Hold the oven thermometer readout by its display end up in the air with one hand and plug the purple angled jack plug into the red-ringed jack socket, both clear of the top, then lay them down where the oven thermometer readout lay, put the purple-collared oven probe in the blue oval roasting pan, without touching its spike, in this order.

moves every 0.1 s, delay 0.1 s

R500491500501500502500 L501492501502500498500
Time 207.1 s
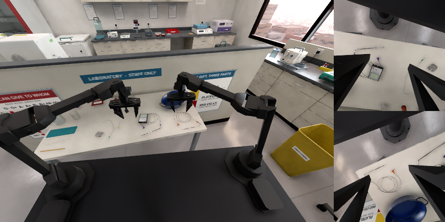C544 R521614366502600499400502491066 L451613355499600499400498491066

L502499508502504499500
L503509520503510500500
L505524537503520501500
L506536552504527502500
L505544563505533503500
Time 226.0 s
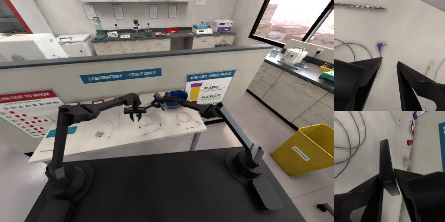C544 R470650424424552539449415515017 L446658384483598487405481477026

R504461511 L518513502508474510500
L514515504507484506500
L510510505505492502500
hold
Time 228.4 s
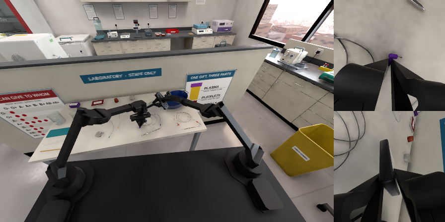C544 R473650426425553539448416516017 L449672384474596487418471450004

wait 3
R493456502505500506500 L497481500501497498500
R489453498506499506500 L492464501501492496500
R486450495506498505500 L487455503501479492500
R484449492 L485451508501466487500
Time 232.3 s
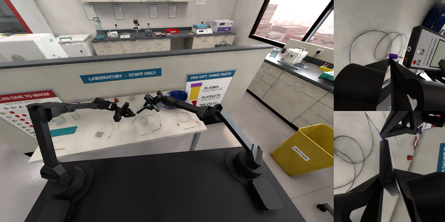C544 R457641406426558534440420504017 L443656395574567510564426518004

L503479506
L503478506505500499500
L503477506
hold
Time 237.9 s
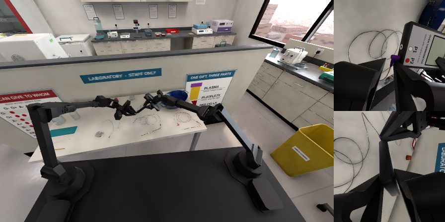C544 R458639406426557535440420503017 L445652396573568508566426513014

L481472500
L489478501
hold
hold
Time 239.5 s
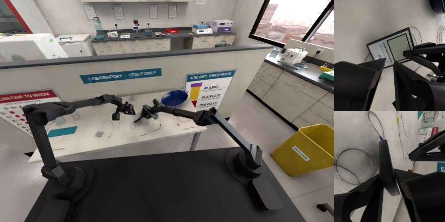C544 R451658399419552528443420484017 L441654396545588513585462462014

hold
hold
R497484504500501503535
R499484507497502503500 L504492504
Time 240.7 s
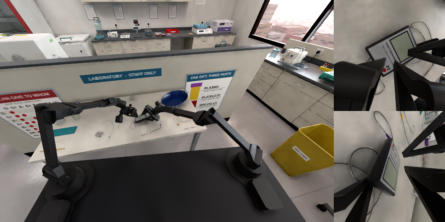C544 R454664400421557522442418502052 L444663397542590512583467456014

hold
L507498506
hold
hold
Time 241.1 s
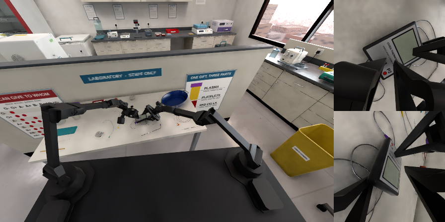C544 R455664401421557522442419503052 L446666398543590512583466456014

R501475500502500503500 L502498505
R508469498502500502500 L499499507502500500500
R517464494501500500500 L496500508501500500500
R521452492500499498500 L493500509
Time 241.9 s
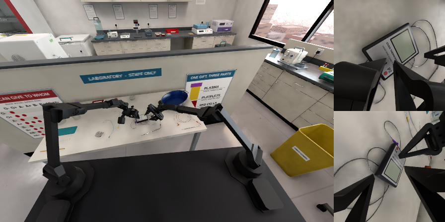C544 R462661397426564519436424506052 L446667398543589512582466454013

R498452501
R496458502
hold
hold
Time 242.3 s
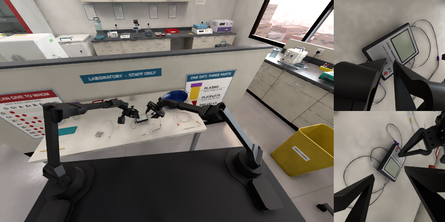C544 R465655397433572518428431507052 L446667398543589511582466454013

R496462503510493502464 L488500510501497500500
R499461504517484499500 L491498509501498500500
R502459503526473494500 L493496509
R505458503531465492500 L494493508502498499500
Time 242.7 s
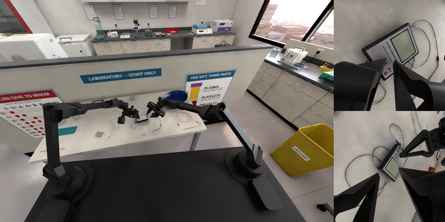C544 R466655396434573517426433502034 L446667398544589511582466454013

R507458504534460490500 L494485509503498499500
R508458504534458490500 L494476510504498499500
R509458504534457490500 L492471507
R509458504533456490500 L491468503503499499500
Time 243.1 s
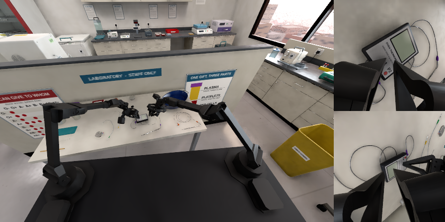C544 R468653395438578513427450454016 L447667398544589511582465454014

R509458503532455490500 L492465499
R509460503531454490500 L493467494
R509464501530454490500 L491468492503501499500
R509470500529453490500 L489470492
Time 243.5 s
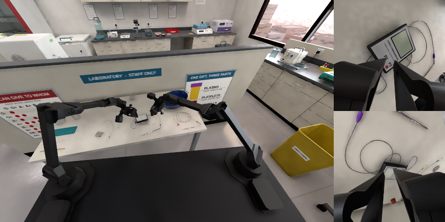C544 R472651394446584509457482412016 L444663397543590511582466454014

R509479498527452490500 L488473490
R508486496525450489500 L487476489503500499500
R508490495524450489500 L487477487
R507494495522449489500 L486478487
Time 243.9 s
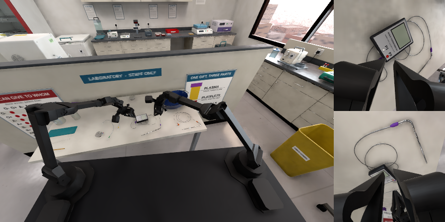C544 R477649393455589506516515402016 L440658393543590510582466454014

R507496495521449489500 L486478488503500498500
R508495496520448490500 L485479489
R509495496519448490500 L485479489
R510495496517448490500 L485480488
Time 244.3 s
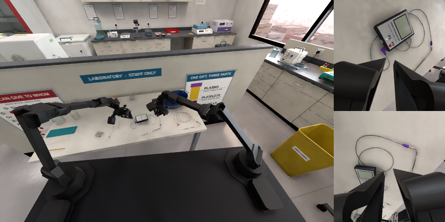C544 R480651391465593504563527427016 L437656388543590510582466453014

R510495496516447490500 L485480487
R510497497514448490500 L485481487
R509506498511452491500 L485481487
R507517498509460493500 L485482486
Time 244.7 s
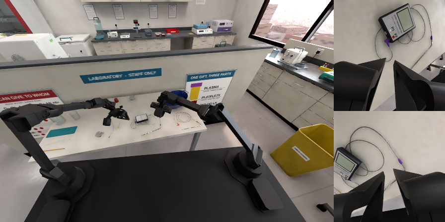C544 R485654390476597503595524481016 L432654383543590510582466453014

R504521499506473496500 L486482487
R501520499 L487483488
R499513498 L488484489503499499500
L489484490
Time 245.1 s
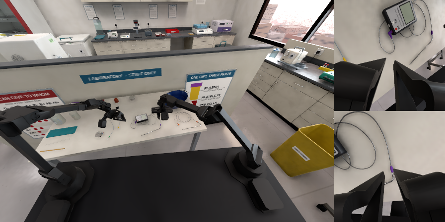C544 R488662390484599502596515524016 L427651378543590510581466453014

R497497499501498501500 L492485492
L494486495
L496488498
hold
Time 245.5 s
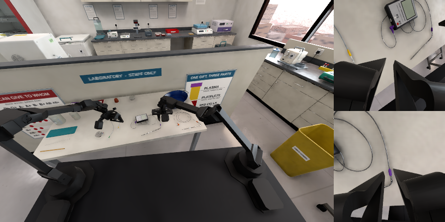C544 R489665389484599502595515526016 L425649374543590510582466454014

hold
hold
R493488497502502503500
R491488495503505505500
R490492491503507505500
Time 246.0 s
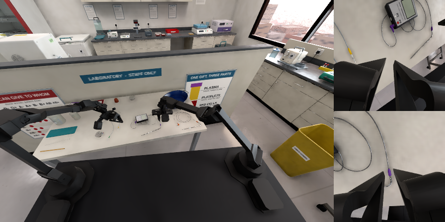C544 R489665389484599502595515526016 L424649374543590510582466454014

R489492490503507505500
R490486493503505505500
hold
hold
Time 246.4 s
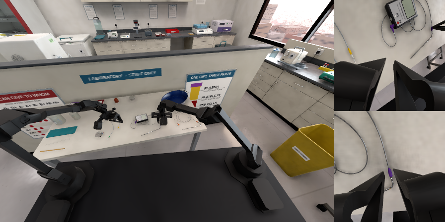C544 R488670387484599503597515519016 L424649374543590510582466454014

hold
R495478503
R496481503502501504500
R497483504
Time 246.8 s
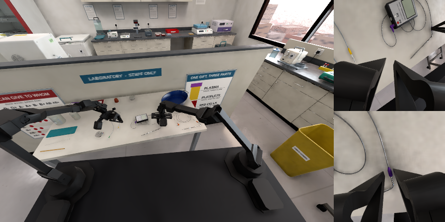C544 R488671386484599503597515518016 L424649374543590510582466454014

R497483504501500504500
R497483505
hold
hold
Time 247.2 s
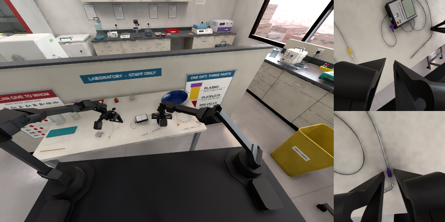C544 R488672386483599503597516518016 L424649374543590510582466454014

R497482505502501503484
hold
hold
hold
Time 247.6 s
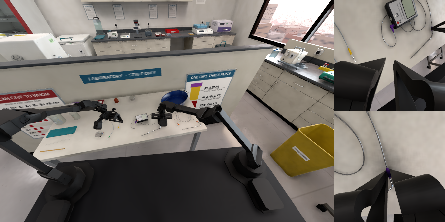C544 R488672386483599503597516518005 L424649374543590510582466454014

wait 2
R497466505502501504500
R498448505
R499426504503502505500
R500407506504503506500
R503399509504509507500
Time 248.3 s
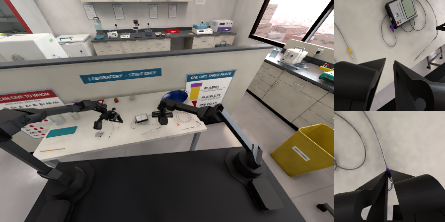C544 R489667385485599501597515517005 L424649374543590510582466454014

R508402513502517507500
R513424521501530507500
R516447528500540507500
R517465534499546508500
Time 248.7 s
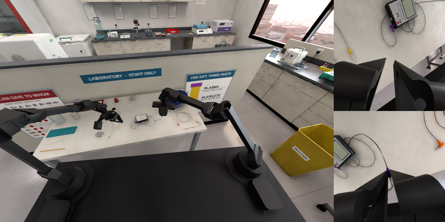C544 R491646386483599504599517502005 L424649374543590510582466454014

R516474536499548508500
R516480536499549509500
R515485535499549509500
R513485536500549510500
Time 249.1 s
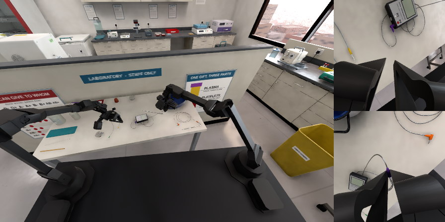C544 R498644397483598509582520446005 L424649374543590510582466454014

R512483537500548511500
R511483538500548512500
R511484538500548513500
R511485538499548513500
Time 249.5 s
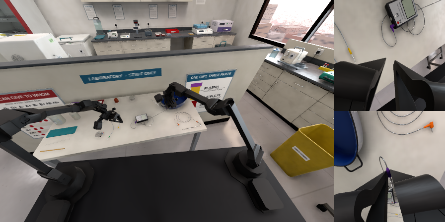C544 R502643407481597517540523411005 L424649374543590510582466454014

R512485537499548514500
R512485537499548514500
R512485538499548515500
R511485538499547516500
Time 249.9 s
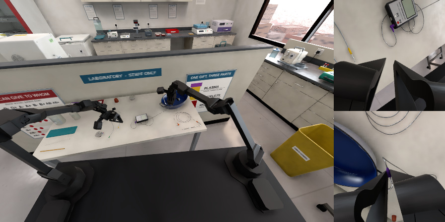C544 R506643417481595523485521403005 L424649374543590510582466454014

R512485538500547517500
R513485539500547518500
R514485539500546518500
R513485537500543518500
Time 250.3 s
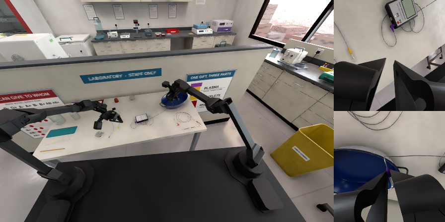C544 R510643427480593530435511425005 L424649374543590510582466454014

R512485534501538516500
R509485528501530514500
R506484521502521511500
R502484515503513507500
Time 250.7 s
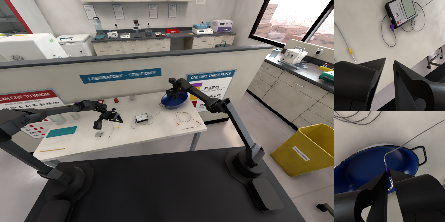C544 R514643435480591536410498457005 L424649374543590510582466454014

hold
R499484507503503503500
hold
hold
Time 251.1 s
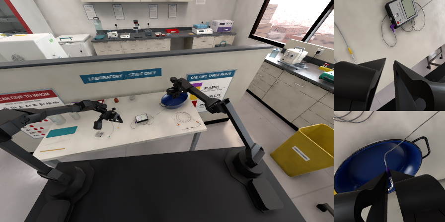C544 R514643437481591538407495464005 L424649374543590510582466454014

R498497505
R496509506502500503500
R496523508
R496533510501499503500
R495533513503500504500
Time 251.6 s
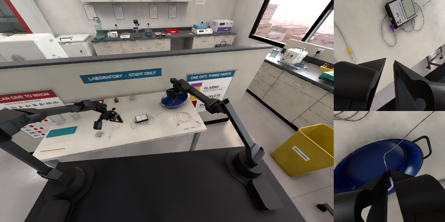C544 R513647438480590538407494463005 L424649374543590510582466454014

R494530516504500504500
R493525516504500504500
R493520514
R494511513
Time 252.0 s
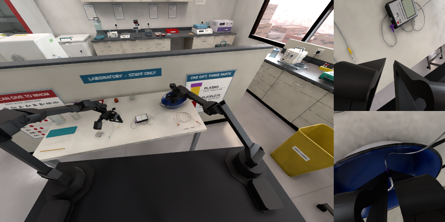C544 R512659440478589539407493463005 L424649374543590510582466454014

R495504511503501503500
R497498510
R497494510
hold
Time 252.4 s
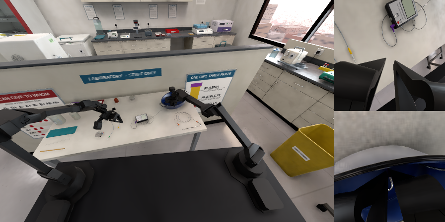C544 R510668442477589539407492463005 L424649374543590510582466454014

hold
hold
hold
hold
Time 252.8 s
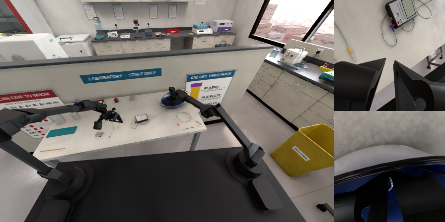C544 R510669442477589539407492463005 L424649374543590510582466454014

hold
hold
hold
R500487506503501502510
hold
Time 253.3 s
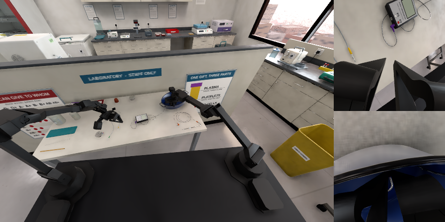C544 R510669443477589539407492463005 L424649374543590510582466454014

R500487506
hold
hold
hold
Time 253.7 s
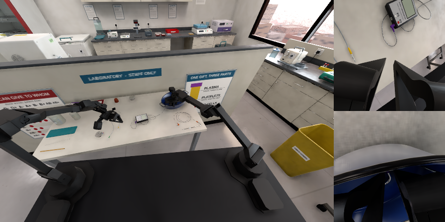C544 R510669443476589540407492463015 L424649374543590510582466454014

R501481504
R502467501
R504451497502500502500
R506433492
R507416490
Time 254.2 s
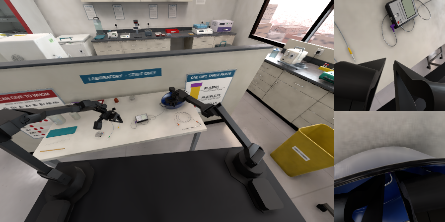C544 R511668442478590538407493463015 L424649374543590510582466454014

R510410486
R515417479
R521432470
R527448462
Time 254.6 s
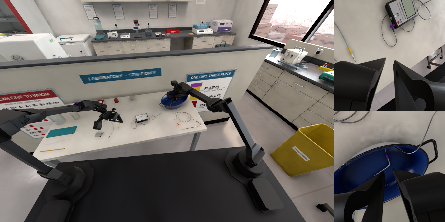C544 R514650437477589539407492463015 L424649374543590510582466454014

R530460456
R532468454504499503500
R531472456
R527475461
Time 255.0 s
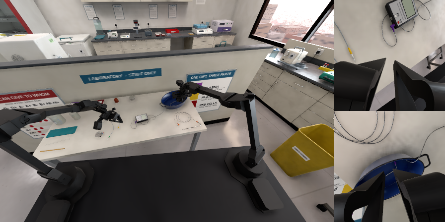C544 R525641423477589539407492463015 L424649374543590510582466454014

R521477469
R514479478
R507481487
hold
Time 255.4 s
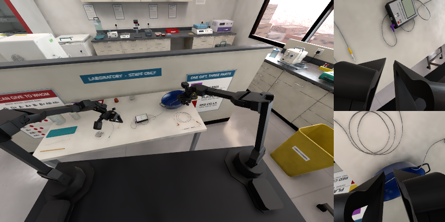C544 R532640413477589539408492462015 L424649374543590510582466454014

hold
hold
hold
hold
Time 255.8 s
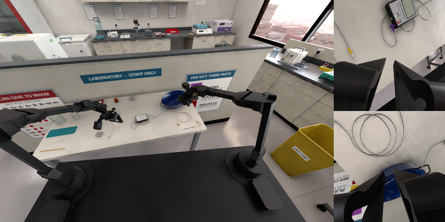C544 R533640412477589539408492462015 L424649374543590510582466454014

hold
hold
hold
hold
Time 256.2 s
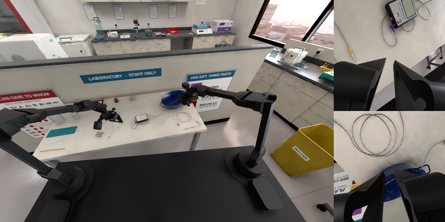C544 R533640412477589539408492462015 L424649374543590510582466454014

hold
hold
hold
hold
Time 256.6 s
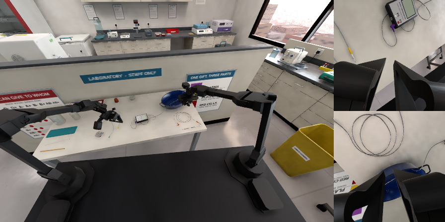C544 R533640412477589539408492462015 L424649374543590510582466454014

done
